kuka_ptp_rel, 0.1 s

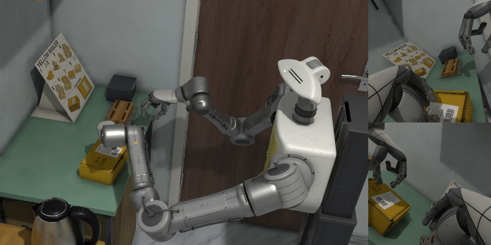R joints 17 32 -11 137 13 -88 31, 587 -286 152, 38 2 -93, 92 5 38, 16, tips 16 34 134, 26 67 136, 7 67 135, -11 44 71. L joints 60 23 -49 91 61 -53 14, 693 -121 126, 1 -33 -95, -54 79 -28, 23, tips 15 -31 134, 25 -70 135, 7 -70 135, -11 -44 71. Torso joints 617. Base. Camera 273 1370 1347, 9 -81 -58, -98 -16 8

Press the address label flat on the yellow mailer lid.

R: GRIP(16.1)
L: PTP_REL {A1 -0.70, A2 1.88, A3 0.32, A4 3.33, A5 -3.64, A6 -2.69, A7 4.31}
L: GRIP(21.6)
